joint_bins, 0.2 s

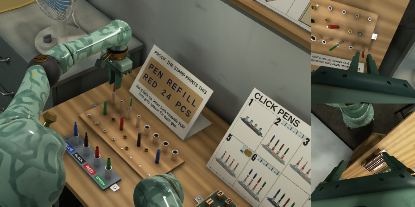R joints 127 12 -97 113 144 -95 125, 349 7 243, 0 0 -100, 0 100 0, 110. L joints 64 79 -49 51 117 -112 36, 385 717 113, -1 0 -100, -50 87 1, 22. Torso joints 291. Base. Camera 166 -477 1159, 22 70 -68, 97 -21 10

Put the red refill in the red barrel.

128 128 128 128 128 128 128 255 126 128 127 128 128 131 126 50 128 128 128 128
